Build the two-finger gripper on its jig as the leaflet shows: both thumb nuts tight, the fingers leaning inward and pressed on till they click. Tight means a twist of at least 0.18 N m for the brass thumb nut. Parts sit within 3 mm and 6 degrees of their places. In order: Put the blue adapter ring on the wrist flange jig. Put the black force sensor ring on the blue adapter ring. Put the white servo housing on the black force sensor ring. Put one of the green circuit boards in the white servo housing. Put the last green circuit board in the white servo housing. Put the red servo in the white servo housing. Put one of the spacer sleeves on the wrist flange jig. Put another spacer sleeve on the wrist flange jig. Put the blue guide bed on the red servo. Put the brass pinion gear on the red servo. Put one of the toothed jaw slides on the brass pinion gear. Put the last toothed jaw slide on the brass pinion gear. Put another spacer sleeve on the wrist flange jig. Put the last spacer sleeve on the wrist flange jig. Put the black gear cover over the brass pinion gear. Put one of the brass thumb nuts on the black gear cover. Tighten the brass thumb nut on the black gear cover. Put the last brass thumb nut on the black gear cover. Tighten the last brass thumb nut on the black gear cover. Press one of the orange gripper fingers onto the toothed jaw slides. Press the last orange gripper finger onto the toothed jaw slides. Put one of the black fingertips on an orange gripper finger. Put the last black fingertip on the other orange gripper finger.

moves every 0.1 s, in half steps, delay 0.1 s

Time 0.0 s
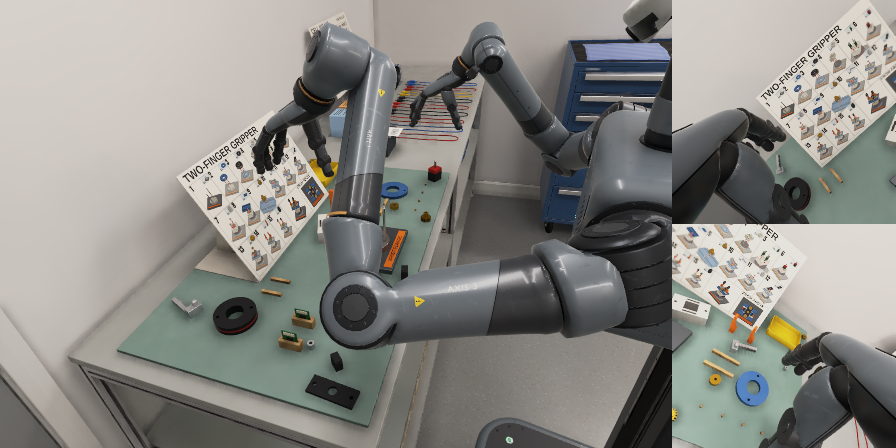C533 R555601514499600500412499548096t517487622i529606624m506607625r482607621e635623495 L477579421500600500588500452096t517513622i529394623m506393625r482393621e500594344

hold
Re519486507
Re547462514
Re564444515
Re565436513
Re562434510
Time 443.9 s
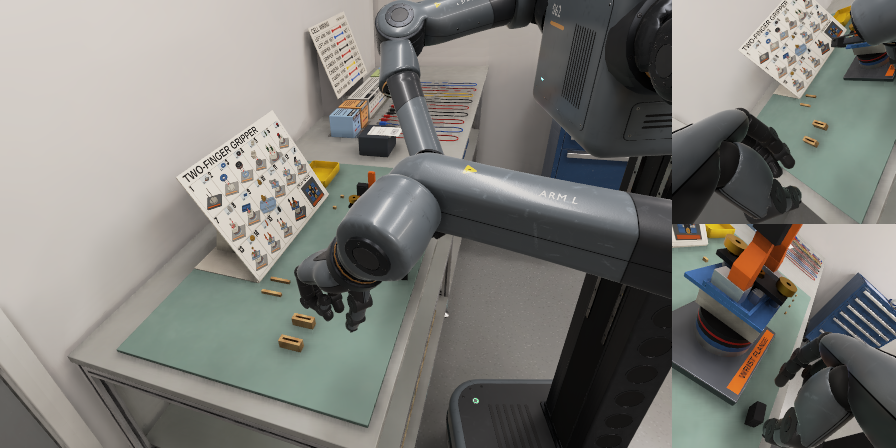C533 R525643434500600504538497592022t517519624i526572625m506544575r487540567e528538472 L493600349500600500565500424019t516471623i525435625m506435624r487460567e590548296

R501542503
R500542500
R500538500
R502530501
R502516501
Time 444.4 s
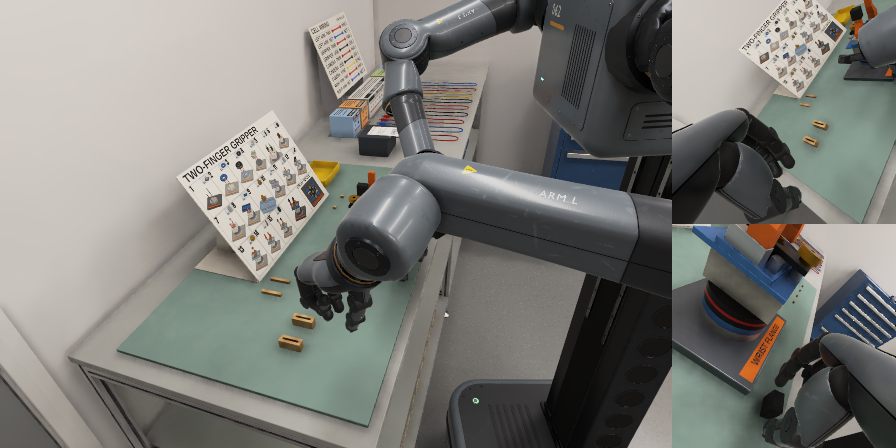C533 R525654434500600504539496592022t517519624i526572625m506544575r487540567e530546470 L493600349500600500565500424019t516471623i525435625m506435624r487460567e590548296

R500504500500500500500
R500500500
hold
Rt500504500i500498500
Rt500506500i500495500
hold
Rt500505500i500495500
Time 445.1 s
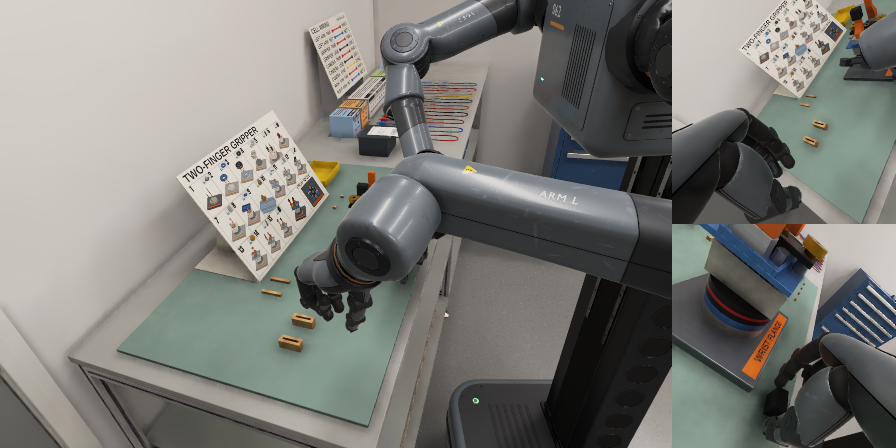C533 R525655434500600504539496592018t517523624i526570625m506544575r487540567e530548469 L493600349500600500565500424019t516471623i525435625m506435624r487460567e590548296

Rt500504500i500495500
Rt500504500i500495500
Rt500504500i500495500
Rt500501500i500499500
Rt501508497i500492497m500500499r500500499
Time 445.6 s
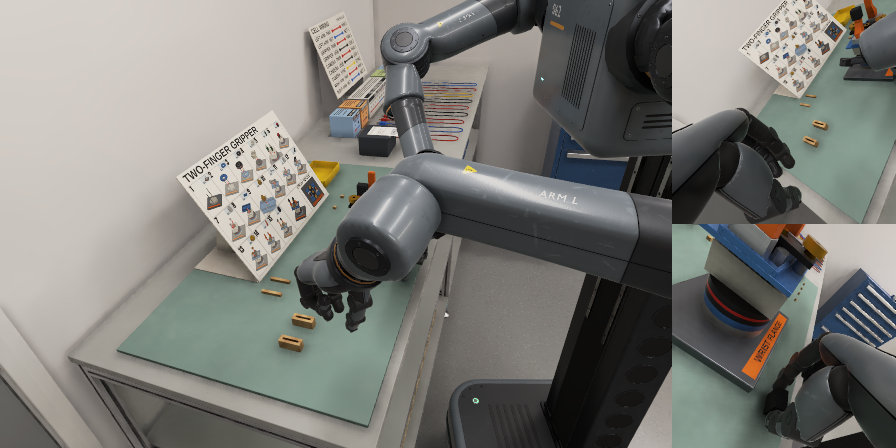C533 R525655434500600504539496592009t517528624i525564625m506544575r487540567e530548469 L493600349500600500565500424019t516471623i525435625m506435624r487460567e590548296

Rt502516495i499485494m500500497r500500497
R500498500t502521493i498480492
R500488500i499482493m500500497r500500497
R500476500i498481493m500500497r500500497e494478504
R500466500t506519494m500500497r500500497e492470503
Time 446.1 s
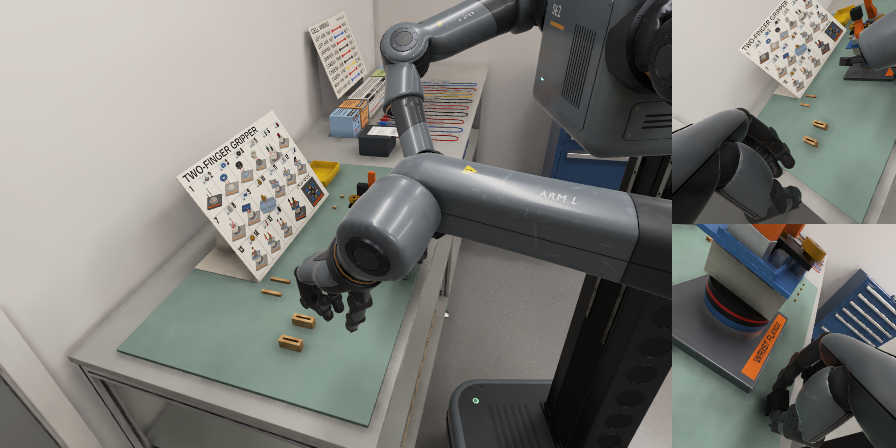C533 R525654434500600504539496592006t514530623i525562624m506544572r487540564e530547470 L493600349500600500565500424019t516471623i525435625m506435624r487460567e590548296

R500460500m500500497r500500497
R499462502
R499470502m500500497r500501497
R499482502
Rm500500497r500501498
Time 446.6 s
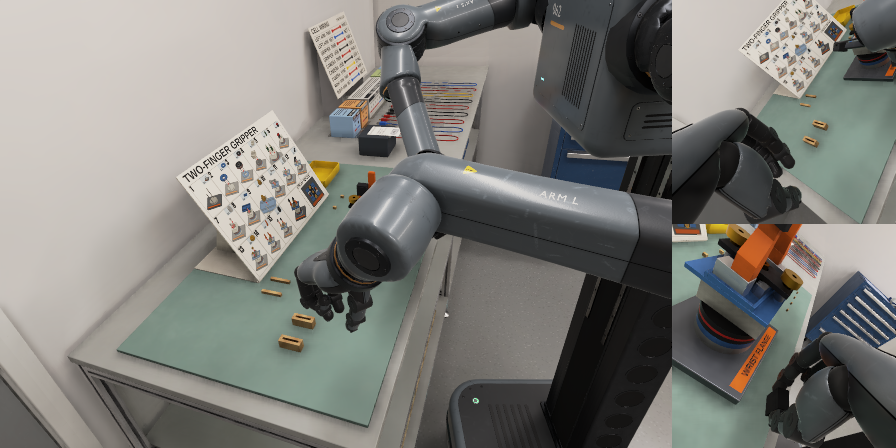C533 R525645434500600504539496592006t515530623i525562625m506544567r487541559e528540472 L493600349500600500565500424019t516471623i525435625m506435624r487460567e590548296

hold
hold
R504480502500512500500m500501499r500501499
R508458506500526500500
R515444516500542500500
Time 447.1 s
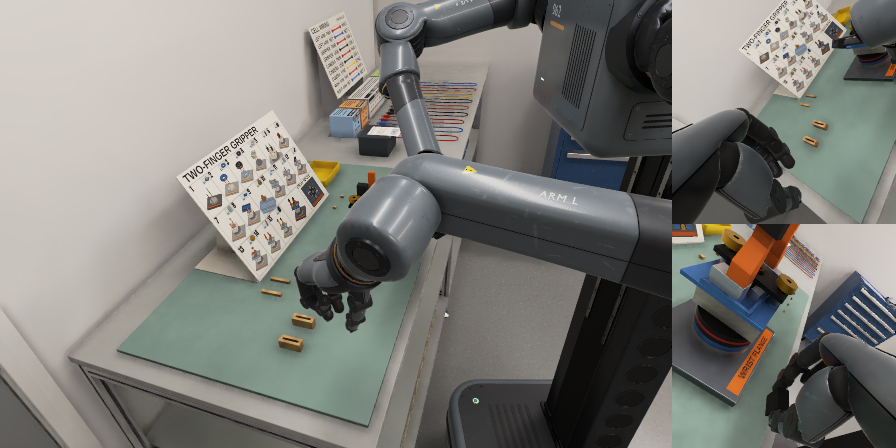C533 R525641434500600504545496589007t515530623i525562625m506545564r487542557e528537475 L493600349500600501565501424019t516471623i525435625m506435624r487460567e590548296

R522438524501556498500e499460562
R525434532501564498500e504456571
R525434536501570498500e510454580
R515434543501570498500
R499436548501568498500t507519494
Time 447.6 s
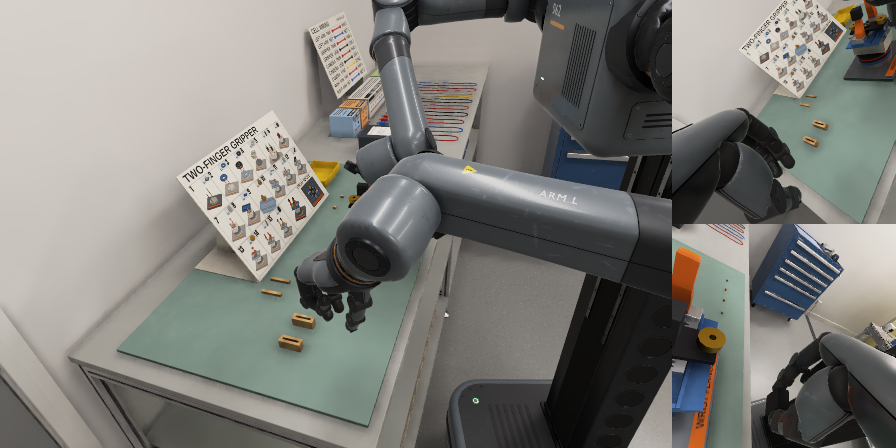C533 R531624442502600503586497551007t515530623i525562625m506545564r486542556e529525496 L493600349500600501565501424019t516471623i525435625m506435624r487460567e590548296

R480440555501570498500
R467448555499570497500e539466579
R458452555500568496500e542468569
R452456554502568496500e542474560
R448460553501568498500e543480554
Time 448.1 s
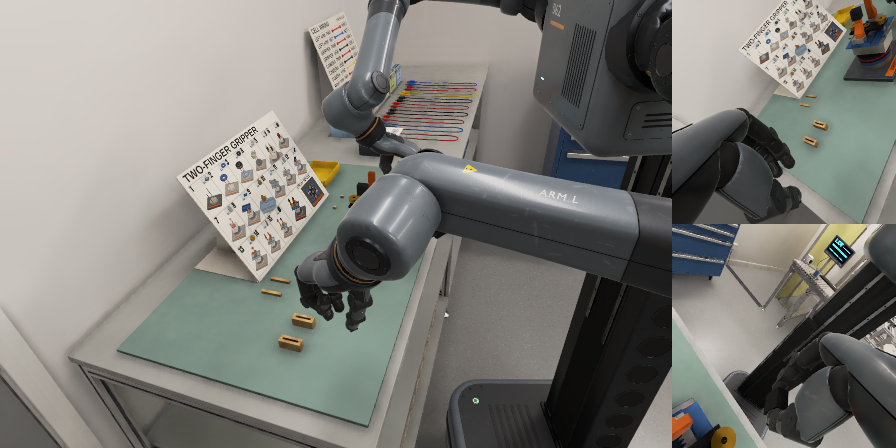C533 R524608456505600500599495489007t517530623i525562625m506545564r486542556e540516517 L493600349500600500565500424019t516471623i525435625m506435624r487460567e590548296

R446462552500566500500e543484550
R451470550501560498500e538490541
R459482544499552497500e530492530
R474504527498530499500
R486522511500510500500
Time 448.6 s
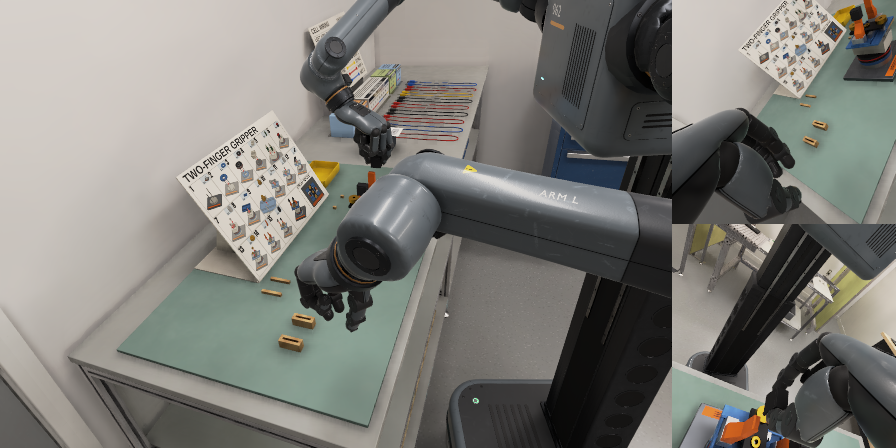C533 R512600468506600497580494440007t517530623i525562625m506545564r486542556e549513526 L493600349500600500565500424019t516471623i525435625m506435624r487460567e590548296

R495518502
hold
hold
hold
Rt503520494
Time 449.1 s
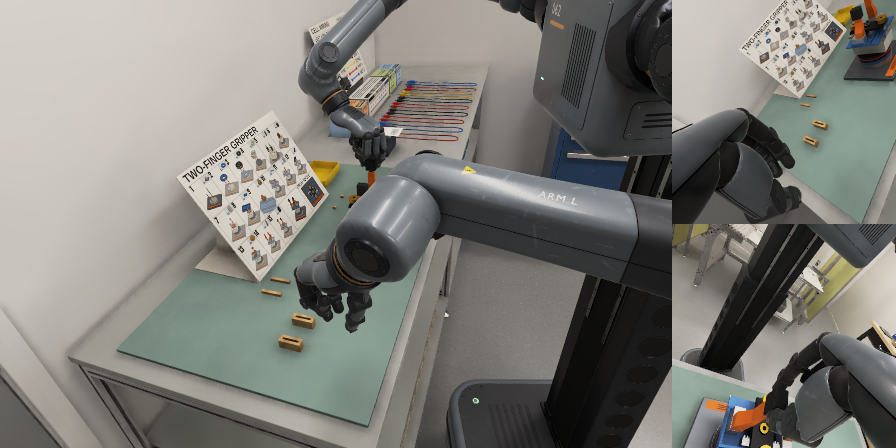C533 R510603469506600497577494436007t517530623i525562625m506545564r486542556e548515526 L493600349500600500565500424019t516471623i525435625m506435624r487460567e590548296

hold
R500504500
R500510500501498503500
R500512500
R500512500
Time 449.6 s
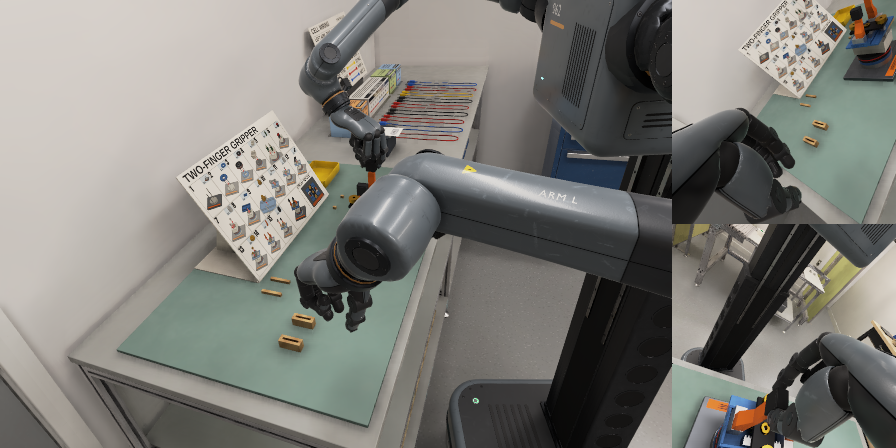C533 R510605470505600497578495437007t516530623i525562625m506545564r486542556e548516526 L493600349500600500565500424019t516471623i525435625m506435624r487460567e590548296

R500510500
hold
hold
hold
R500512500502496501500
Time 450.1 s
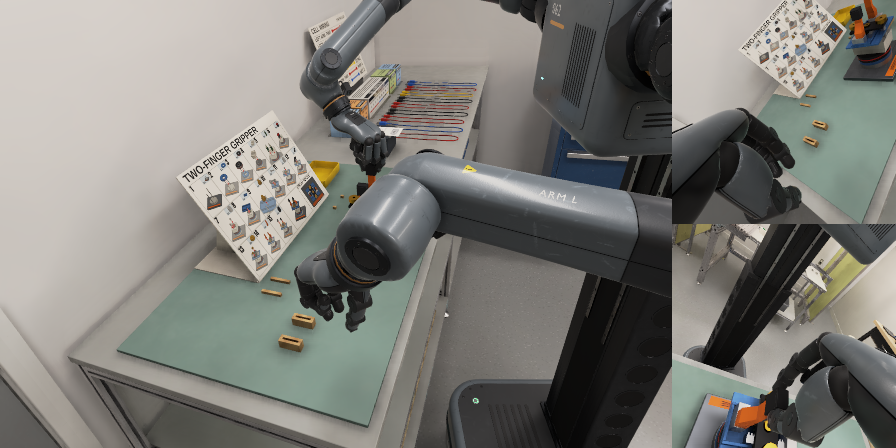C533 R509606470505600497578495437007t516530623i525562625m506545564r486542556e548516526 L493600349500600500565500424019t516471623i525435625m506435624r487460567e590548296

R500524500502494501500
R500526500
R500518500500498500500
R500508500
hold
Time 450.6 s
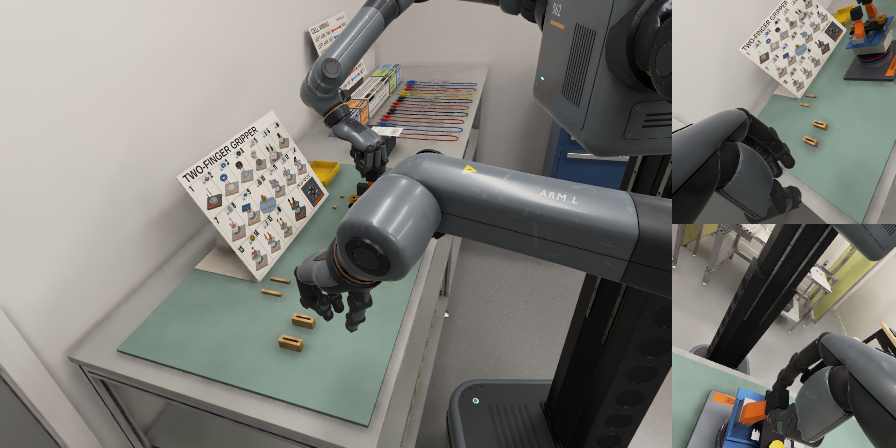C533 R509611469504600498579495439007t516530623i525562625m506545564r486542556e546519525 L493600349500600500565500424019t516471623i525435625m506435624r487460567e590548296

Rt506519494
hold
Rt504515496i498485495
Rt501505499i500495499
Rt499500500i500501500
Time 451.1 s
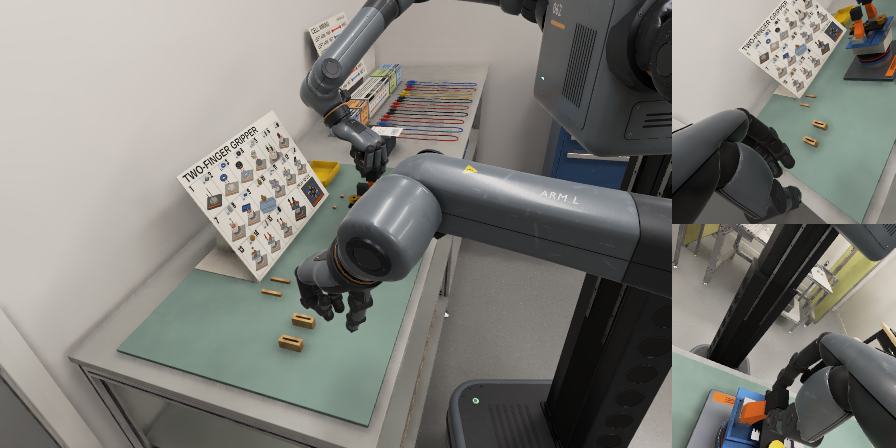C533 R509611469504600498580496440007t516530623i525562625m506545564r486542556e546519525 L493600349500600500565501424019t516471623i525435625m506435624r487460567e590548296

Rt500499500i500501500
Rt500498500i500501500
Rt500498500i500502500
Rt500496500i500504500
Rt500497500
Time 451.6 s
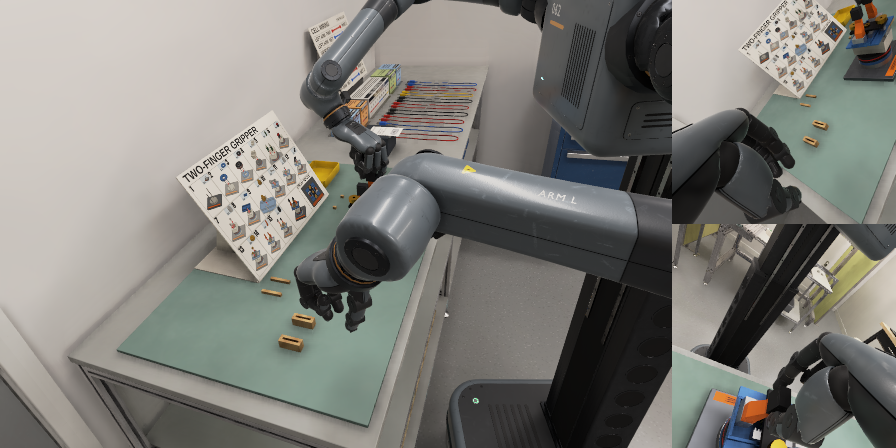C533 R509612470504600498580495440012t516527623i525566625m506545564r486542556e546519525 L493600349500600500565500424019t516471623i525435625m506435624r487460567e590548296

Rm500499503r500499503
Rt501499500m500500506r500498506
R500496500m500500506r500498506
R500476500m500500506r500499506
R499454502500504500500m500499505r500500504e511470505
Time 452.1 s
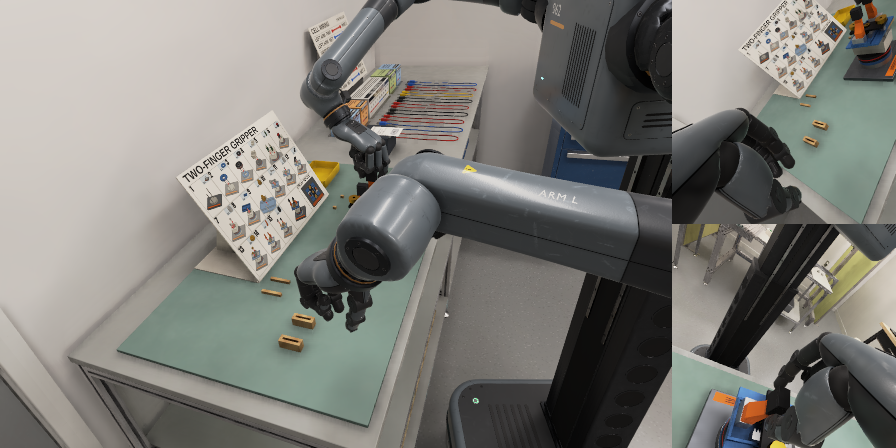C533 R509611469505600498580495440016t516524623i525568625m506545570r487540562e546519525 L493600349500600500565500424019t516471623i525435625m506435624r487460567e590548296

R499444511500520500500m500499504r500500503
R499446520500538500500
R497462534501554503500r500500501
R495480547501564503500
R496494554500566500500e564482538
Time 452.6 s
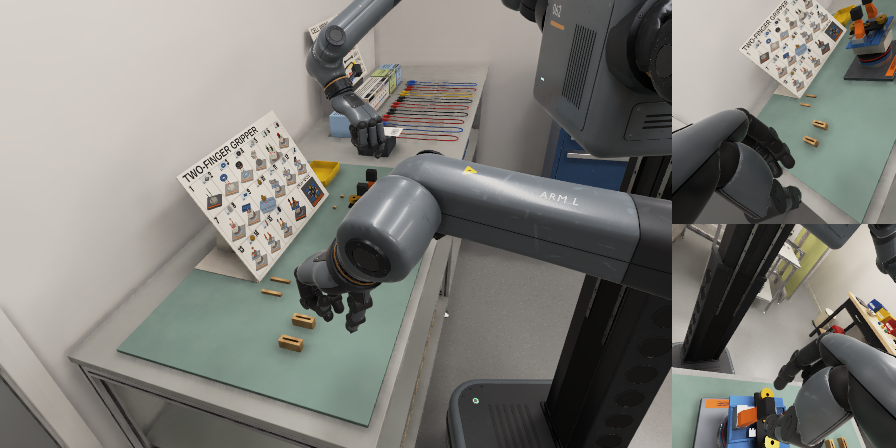C533 R509598475502600498556497417015t517524623i525568625m506543575r487540566e555511532 L493600349500600501565501424019t516471623i525435625m506435624r487460567e590548296

R495500556500566500500
R494502553502566501500
R494504553502568501500
R494504553502566501500
R495504556502566501500
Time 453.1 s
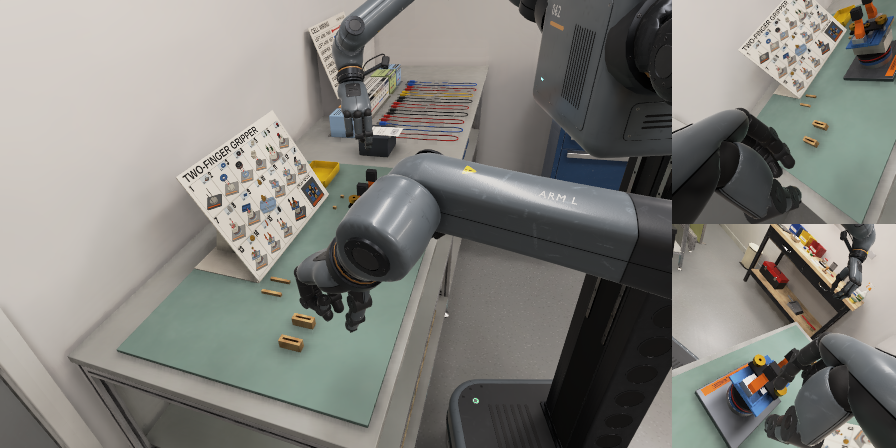C533 R507598490501600497495497400015t517524623i525568625m506543575r487540566e574508542 L493600349500600501565500424019t516471623i525435625m506435624r487460567e590548296

R496502554502566501500
R494502553502566501500
R494502548502564501500
R495502542502556501500
R496502536502542501500
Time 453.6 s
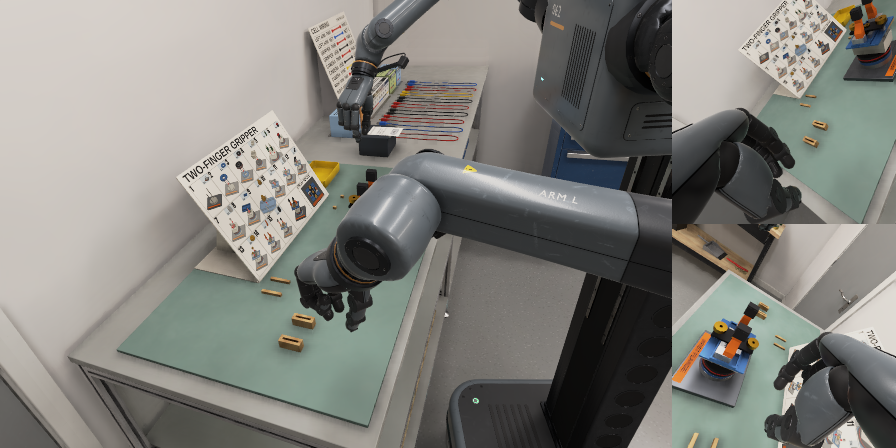C533 R505599505499600498434498425015t517524623i525568625m506543575r487540566e593508546 L493600349500600500565500424019t516471623i525435625m506435624r487460567e590548296

R498502528500530500500
R498502514500516500500
hold
R500500500
hold
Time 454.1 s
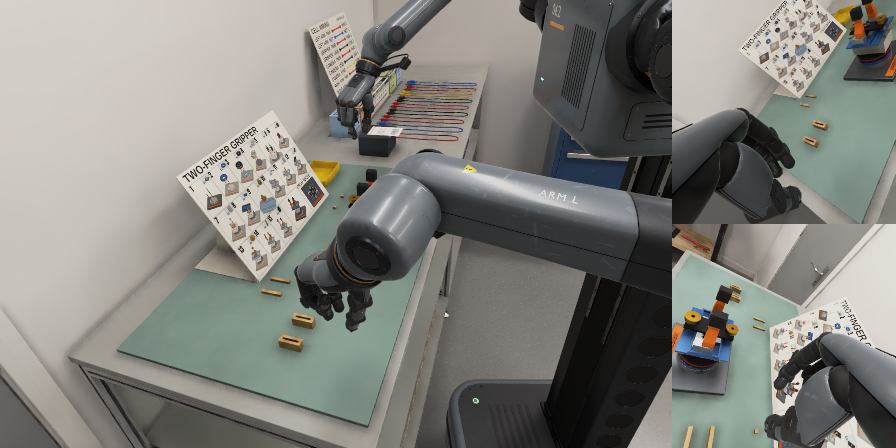C533 R504600509499600498424498435015t517524623i525568625m506543575r487540566e596508546 L493600349500600500565500424019t516471623i525435625m506435624r487460567e590548296

hold
hold
hold
hold
hold
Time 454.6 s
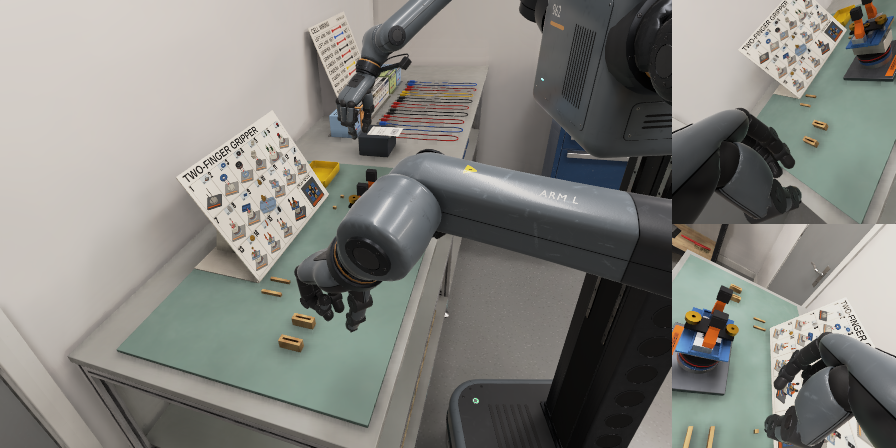C533 R505599509499600499424498435015t517524623i525568625m506543575r487540566e596508546 L493600349500600500565500424019t516471623i525435625m506435624r487460567e590548296

hold
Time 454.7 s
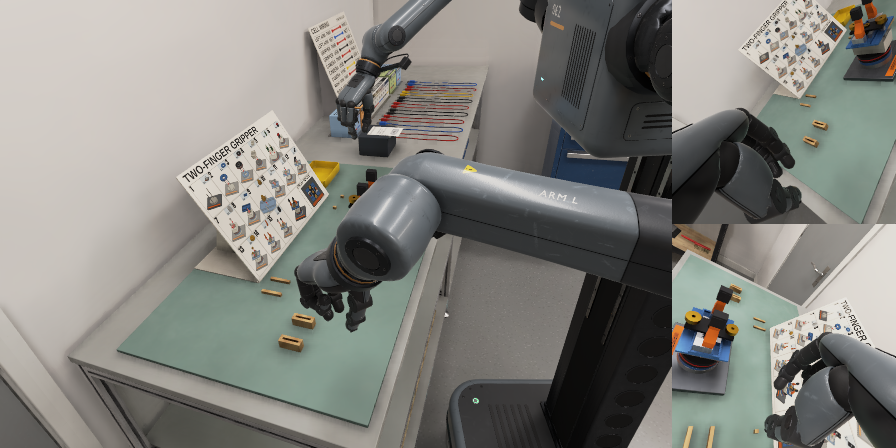C533 R505599509499600499424498435015t517524623i525568625m506543575r487540566e596508546 L493600349500600500565500424019t516471623i525435625m506435624r487460567e590548296

R500500500
done
